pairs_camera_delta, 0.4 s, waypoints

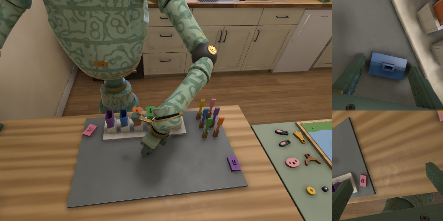R -549 -48 548, 34 83 44, -93 26 25, 110. L -61 127 698, -31 54 79, 50 -61 61, 65. Base. Camera 626, 4 -69 -72

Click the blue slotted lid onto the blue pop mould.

R: position x=+0 y=+0 z=+0 | L: position x=-1 y=+5 z=+6 rotation rx=-0.2 ry=+0.0 rz=-0.1 | base forward=+0 left=+0 turn_left=+0.0
